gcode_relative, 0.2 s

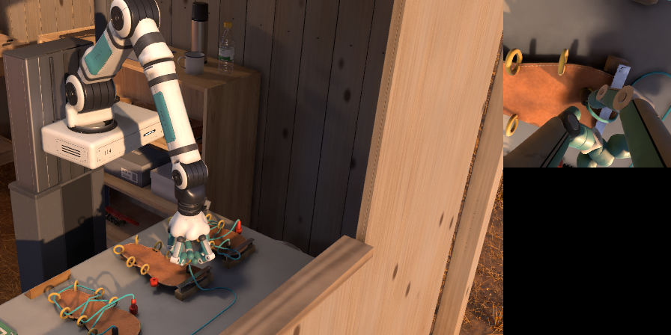R 521 -140 70, 1 1 -100, 71 -71 0, 37, tips 0 26 109, 15 -5 146, 16 22 108, -16 21 108, -15 -5 146. Base. Camera 1294 -1226 975, -44 79 -43, 86 51 7

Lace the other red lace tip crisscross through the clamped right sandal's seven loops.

G91 G1 X1.3 Y3.1 Z8.7 A0.0 B0.0 C0.0 S36.9
